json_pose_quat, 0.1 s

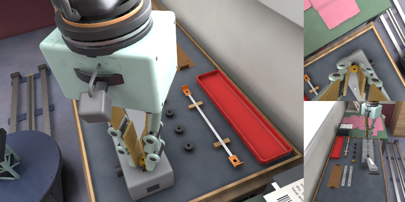R 584 -557 887, 0 0 -100, -79 61 0, 17. Camera 562 -781 1245, 16 67 -72, 94 -34 -11
{"arm": {"position": [0.584, -0.557, 0.887], "rotation": [0.001, -0.442, 0.897, -0.002], "gripper": 0.017}}

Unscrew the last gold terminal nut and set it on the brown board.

{"arm": {"position": [0.584, -0.557, 0.886], "rotation": [0.002, -0.595, 0.804, -0.002], "gripper": 0.000}}
